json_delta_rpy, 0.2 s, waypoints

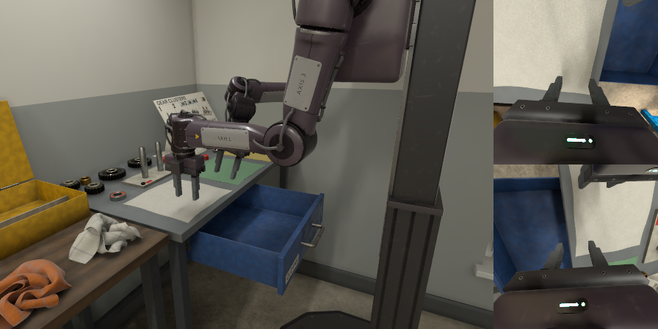R 418 30 899, 25 10 -96, 97 0 25, 49. L 483 145 857, 0 0 -100, -100 0 0, 52. Base. Camera -65 814 1237, 44 -84 -32, -89 -46 -1

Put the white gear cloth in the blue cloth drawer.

{"right": {"position": {"x": 50.1, "y": -5.2, "z": 6.1}, "rotation": {"roll": -1.5, "pitch": -1.0, "yaw": -1.5}}, "left": {"position": {"x": 0.0, "y": -0.1, "z": 0.0}}, "base": {"forward": -0.1, "left": 0.0, "turn_left": 0.0}}
